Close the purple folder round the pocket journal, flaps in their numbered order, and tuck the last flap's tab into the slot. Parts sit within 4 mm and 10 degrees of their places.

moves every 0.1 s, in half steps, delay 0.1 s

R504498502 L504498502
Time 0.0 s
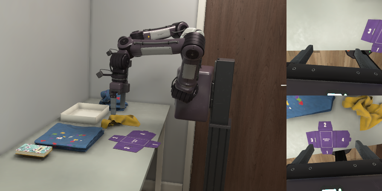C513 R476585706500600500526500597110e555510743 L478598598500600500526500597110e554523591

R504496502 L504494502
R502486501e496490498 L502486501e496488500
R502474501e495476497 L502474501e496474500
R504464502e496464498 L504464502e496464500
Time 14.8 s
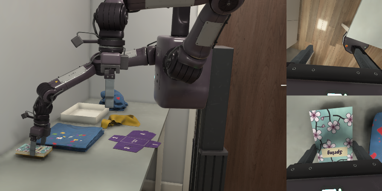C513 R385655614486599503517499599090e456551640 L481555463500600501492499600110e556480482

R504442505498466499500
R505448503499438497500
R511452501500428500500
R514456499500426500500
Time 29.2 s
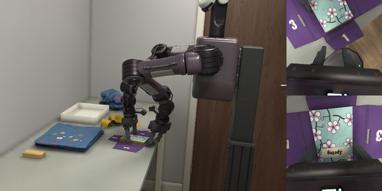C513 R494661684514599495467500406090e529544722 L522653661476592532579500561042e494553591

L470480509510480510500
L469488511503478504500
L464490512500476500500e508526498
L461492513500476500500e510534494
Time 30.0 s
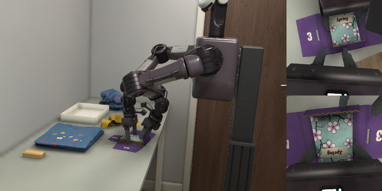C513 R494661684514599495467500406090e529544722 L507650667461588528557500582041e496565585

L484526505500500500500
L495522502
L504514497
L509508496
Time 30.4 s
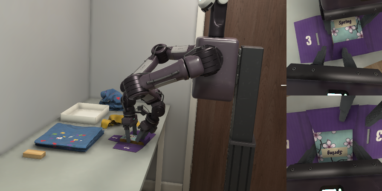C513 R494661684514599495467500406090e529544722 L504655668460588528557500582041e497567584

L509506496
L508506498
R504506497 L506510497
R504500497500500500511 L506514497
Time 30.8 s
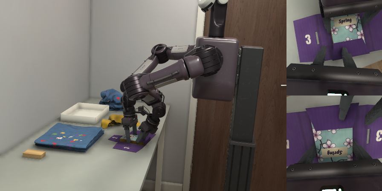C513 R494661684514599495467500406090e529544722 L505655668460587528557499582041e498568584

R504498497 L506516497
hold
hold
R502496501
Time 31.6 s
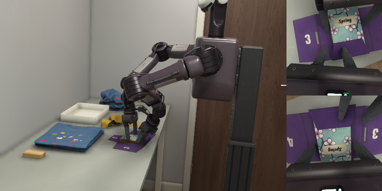C513 R493655685513599495464500407101e530541724 L505656668460587529557498582041e498568583

R426480578507556513500
R424508582509558512500
R436530568509550509500
R451538549507538508500
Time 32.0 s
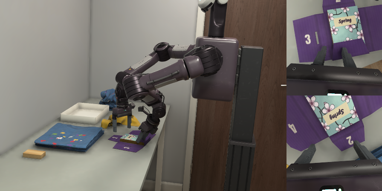C513 R477653702503600498429500430101e532541728 L505655668460587529557499582040e497568583

R475528525504520505500
hold
R503500499502500501500
hold
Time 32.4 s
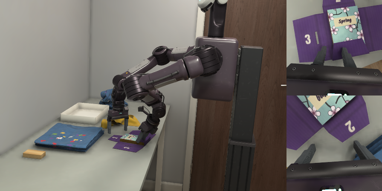C513 R472658706500600500420500440101e531546725 L505656668460587529557499582041e498568583

R502502501
R502512501502500501500
R504524500504500500500
R505520498
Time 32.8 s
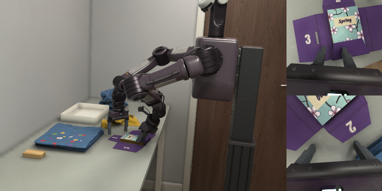C513 R472660707500600501420501440101e531547725 L505655668460587529557499582041e498568583

R505510498
R509504496
R516502495e502494501
R516500495500500500500
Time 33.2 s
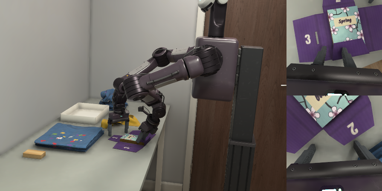C513 R473662706499600502420501440101e531549724 L505655668460587529557499582041e498568583

R511498497
R508494498
R506488497
R509484496497498496500
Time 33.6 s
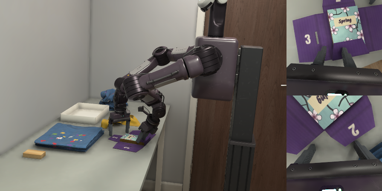C513 R474661706498600503419500441101e531547725 L505656668460587529557499582041e498567583

R509480496491498495500
R512480495479498484500
R516478495465498472500
R520478493458498468500
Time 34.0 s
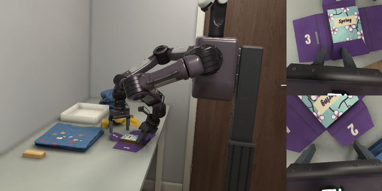C513 R475657706506599492419500441101e532546727 L505655668460587529557499582041e498567583

R524478490460498469500
R527474487471498478500
R533474486482502488500
R543482484492514493500
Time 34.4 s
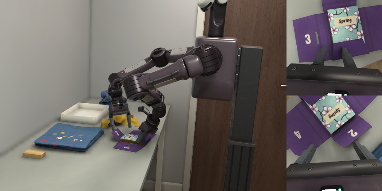C513 R479652704524591467420500441101e529549720 L505656668461587529557498582041e498567583

R552490480497530496500
R558496472500548500500
R561500467500562500500
R554502463500566500500
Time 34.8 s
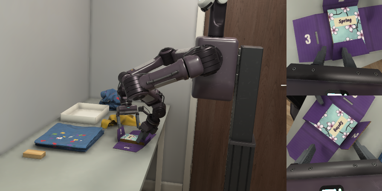C513 R490650699515590460406500466101e541549737 L505656668460587529557499582041e498567583

R545504463500566500500e581516553
R531510467498562499500
R520514472497556496500
R515522481498542495500
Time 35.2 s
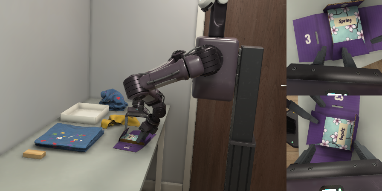C513 R498651691493590457401500514101e560553750 L505655668460587529557499582041e498567583

R513526489498526495500 L505514496
R505520498498512495500
R500514504499504497500 L505512496
R498514504502502501500 L505502496
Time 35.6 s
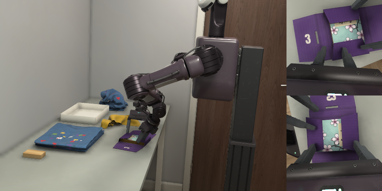C513 R500655689488590458405502532100e565556752 L505655668460587529557499582041e498567583

R501518503503502504500 L504488493495504497503
L496478470490518490500
L490476447483534482500e478450452
L488488434477544476500e479446450
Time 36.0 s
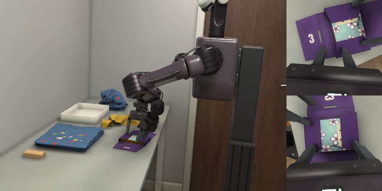C513 R499656690485589458406500533100e566556752 L505653663468591527564500577041e496566580

R504514502503500499500 L489498433474550477500e487456461
L490506433470550479500e490464481
L489514435469548481500e493472501
L490526442472544485500
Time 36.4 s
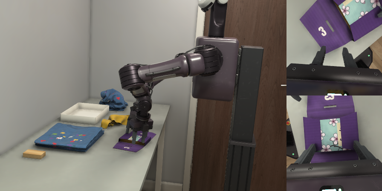C513 R499656690485590458406500533100e566556752 L502653649491599514588501548044e493555572

L491536454474536488500
L496526473485522494500
hold
hold
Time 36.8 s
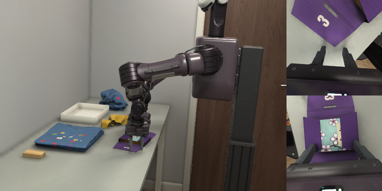C513 R499656690485590458406500533100e566556752 L500659640500600500596500527044e493554575

hold
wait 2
L499500502
hold
hold
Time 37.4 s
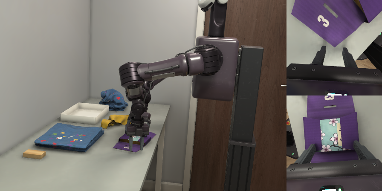C513 R499656690485590458406500533100e566556752 L500658641500600500596500527044e493554575

L500500500
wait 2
L502514501496500498500
L503526504495502497500
L501520503
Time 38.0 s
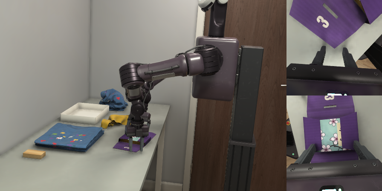C513 R499656690485590458406500533100e566556752 L500661641501600499596499527044e493555577

L501510503
L505506507
L506506514
L506504514
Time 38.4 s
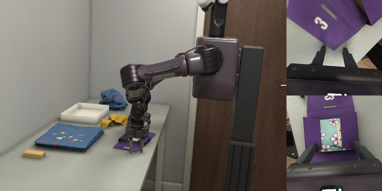C513 R499656690485590458406500533100e565556752 L500662642501600497596500527044e493556579

L504502514
L504496509
L504490509
L503482511504500500500
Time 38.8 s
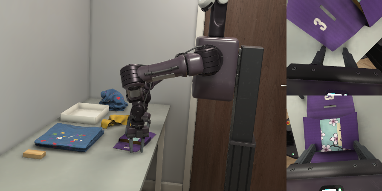C513 R499656690485590459406500533100e565556752 L501662642501600497596500527045e493557581

L503474511510500503500
L505472512521502507500
L506472514534502509500e499486427
L507472517544502510500e507490404
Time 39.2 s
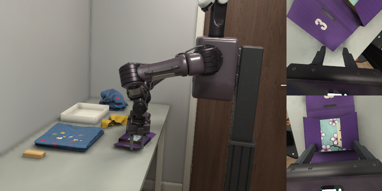C513 R499656690485590459406500533100e566556752 L501657644497600507596501527045e493555575

L507472520551502511500e518500391
L510472524548502512500e523506406
L512470525540502510500
L513468527522504505500
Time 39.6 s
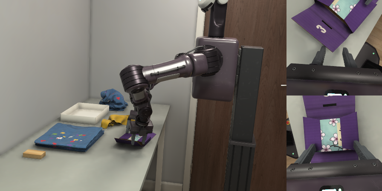C513 R499656690485590459406500533100e566556752 L502651648489591540596500526044e496554555

L512470532508510502500
L519482537502522501500
L525498538500534500500
L528514536495540502500
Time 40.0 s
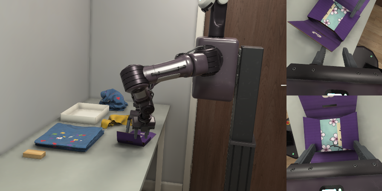C513 R499656690485590459406500533100e566556752 L506646655493588547599500514044e496554553

L531526530488540505500e484500571
L531532523479530509500e485498587
L527530517474518511500e491500597
L520522513471508512500
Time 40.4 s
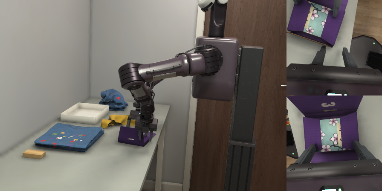C513 R499656690485590459406500533100e566556752 L512652661500593537599505488044e493554568

L513514509473502513500
L509512509483500507500
R504512497 L507514508492500502500
R504502497 L505516503
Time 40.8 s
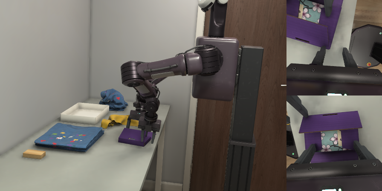C513 R499656690485590459406500533100e565556752 L514655663493597521598510485044e493554586

R508488502503502499486 L504516497
R530478532512514495500
R552476569524528490500 L502512496
R565488585528538486500
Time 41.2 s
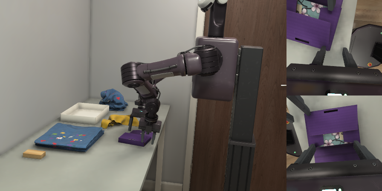C513 R504653695485593466409500541101e569554754 L514656664492597521598511485044e494555587

R568500589530542482500
R564510587529542479500e520482509
R559516580526540478500
R551528566519532481500
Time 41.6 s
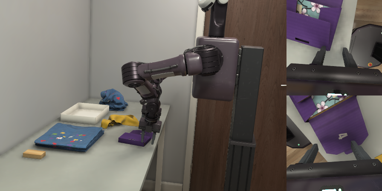C513 R518653715491599491426500567086e579550757 L514656664492597521598511485044e494555587

R540536549515522485500
R520524527507512490500
R505506507
hold
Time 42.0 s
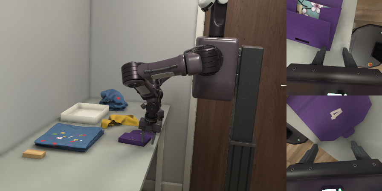C513 R525659724500600500437500577086e579550757 L514656664492597521598511485044e494555587

hold
R500512496501500498500
R498524492502500496500
R498522492
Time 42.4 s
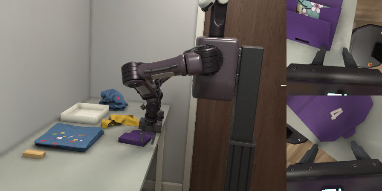C513 R525660724501600500437500577086e578551757 L514656664492597521598511485044e494555587

R498510495
R499504490
R497502485
R495502484
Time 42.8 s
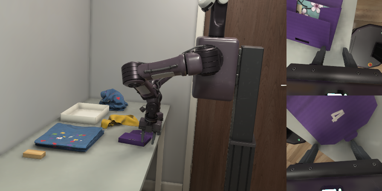C513 R525662722502600501437500578086e575553756 L514656664492597521598511485044e494555587

R497498489498500499500
R497494489495502497500
R495488488491508495500
R491488484493526496500
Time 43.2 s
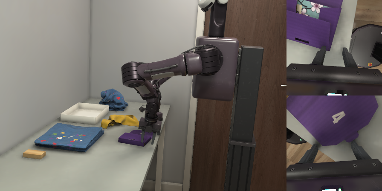C513 R524662722504600500439503579087e574553756 L514656664492597521598511485044e494555587

R486490479499540502500
R487496482510532507500
R492502485515514510500
R497500485510498507500
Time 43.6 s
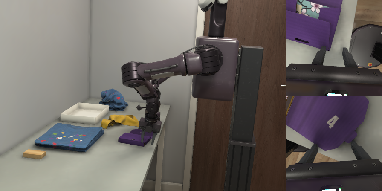C513 R522661720502600503459498591088e573554755 L514656664492597521598511485044e494555587

R500496484501488503500
R501496485493476496500
R504498488489468494500
R504500493491468495500
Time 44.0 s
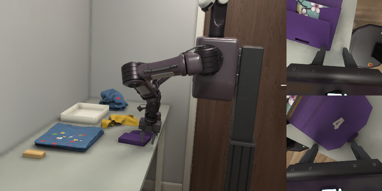C513 R522660717501600504449497586087e572555755 L514656664492597521598511485044e494555587

R503504495496476498500e491492500
R501508494498486499500
R499506493
R500504496500500500500
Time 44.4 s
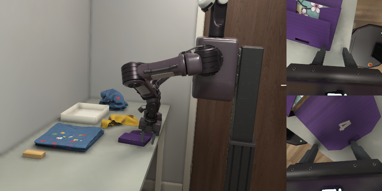C513 R522661716502600501436501577087e571553755 L514656664492597521598511485044e494555587

R501502498
R503492504
R505484512
R509484521
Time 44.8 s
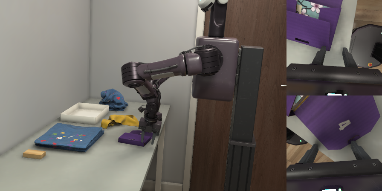C513 R522660717502600501436500577086e571553755 L514656664492597521598511485044e494555587

R511488526
R507492517
hold
hold
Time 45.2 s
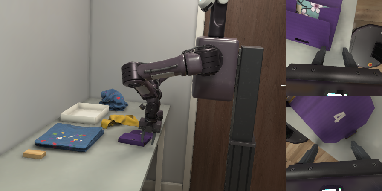C513 R524658721502600501436501577086e575551756 L514656664492597521598511485044e494555587

hold
hold
hold
R500500500
hold
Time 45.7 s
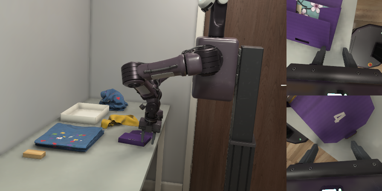C513 R524658721502600501436501577086e575551756 L514656664492597521598511485044e494555587

hold
R522500485500504500500
R540502472500506500500
R530512478
R511524492
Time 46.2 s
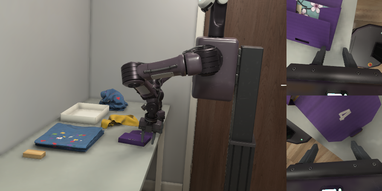C513 R528659718502600501438501579086e577551757 L514656664492597521598511485044e494555587

R499520497
R497510496
R497504489
R494504481498500499500
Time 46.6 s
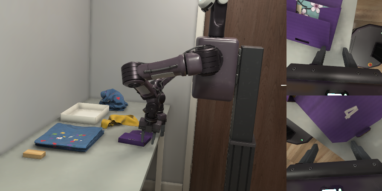C513 R529662718502600501439500579086e577553756 L514656664492597521598511485044e494555587

R494502481
R496498486
R498494492
R498490492495498502500
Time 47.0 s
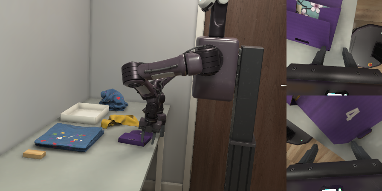C513 R529662716502600502440500580087e575554756 L514656664492597521598511485044e494555587

R496484491490498510500
R497480489483498523500
R498478487475498534500
R499476486469498540500
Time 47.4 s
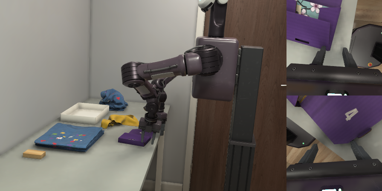C513 R529660716494600496440500580087e583551758 L514656664492597521598511485044e494555587

R498474483467496541500
R494474481469496540500
R494468486481498526500
R493462483 L503512495
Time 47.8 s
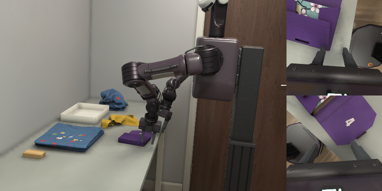C513 R528655713466590474439500579086e603544759 L514656664492597521598511485044e494555587

R490460472
R486460463
R484466450500498500500
R483474439500490500500
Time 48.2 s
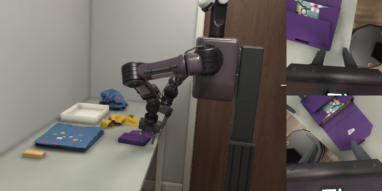C513 R526646708463588471438500579086e605542759 L514656664492597521598511485044e494555587

R481488433500470500500
R481502433500450500500e429524501
R483516439500440500500
R483522448500440500500 L502512492
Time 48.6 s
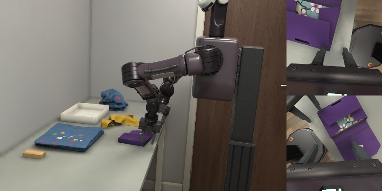C513 R521644692472588462419500559086e590548759 L514656664492597521598511485044e494555587

R485520451500456500500 L501512489
R484516453500474500500 L500512487
R488516459
R491516466500498500500 L500512487
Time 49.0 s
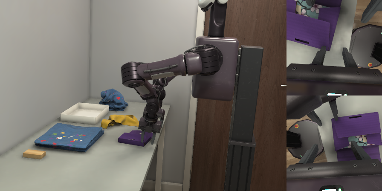C513 R518648683484588455406500534086e579552757 L514656664492597522598511485044e494555586

R494514478 L500512487
R497510489
R500506496
R502504496
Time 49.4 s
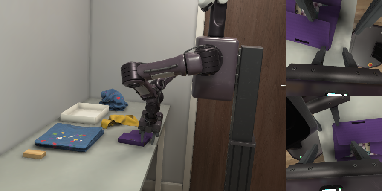C513 R516651678484588455406500533086e575555755 L514656663492597522598511485044e493555586

hold
hold
R499500497
hold
R501498498
